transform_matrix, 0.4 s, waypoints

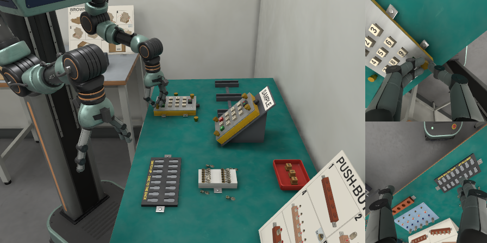R 476 -204 202, 0 0 -100, 0 100 0, 126, tips 0 -75 146, 12 74 147, -12 74 147. L 237 248 54, 1 0 -100, -22 -97 0, 6, tips 0 12 145, 12 -11 146, -12 -12 146. Base. Camera 1031 -570 679, -53 66 -54, 79 61 -4
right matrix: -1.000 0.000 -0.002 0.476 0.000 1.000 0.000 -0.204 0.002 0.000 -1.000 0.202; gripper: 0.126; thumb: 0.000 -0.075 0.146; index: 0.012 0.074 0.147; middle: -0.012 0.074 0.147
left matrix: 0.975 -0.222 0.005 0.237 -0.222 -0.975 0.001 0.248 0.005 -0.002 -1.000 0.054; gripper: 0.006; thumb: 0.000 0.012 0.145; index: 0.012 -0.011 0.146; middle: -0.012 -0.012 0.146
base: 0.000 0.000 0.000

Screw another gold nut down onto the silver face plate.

right matrix: -1.000 0.000 -0.001 0.476 0.000 1.000 -0.001 -0.204 0.001 -0.001 -1.000 0.202
left matrix: 0.417 -0.909 0.001 0.235 -0.909 -0.417 -0.003 0.250 0.003 0.000 -1.000 0.054; gripper: 0.000; thumb: 0.000 0.002 0.141; index: 0.012 -0.003 0.143; middle: -0.012 -0.005 0.143
